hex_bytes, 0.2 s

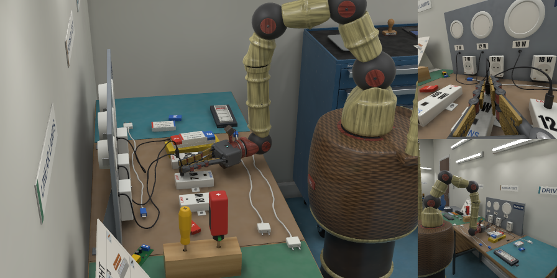R -76 918 1582, -88 6 -48, -48 -1 88, 11. Base. Camera 982, 0 46 89, 100 0 0

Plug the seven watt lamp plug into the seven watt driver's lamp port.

7C8801800800800800FF5800800800
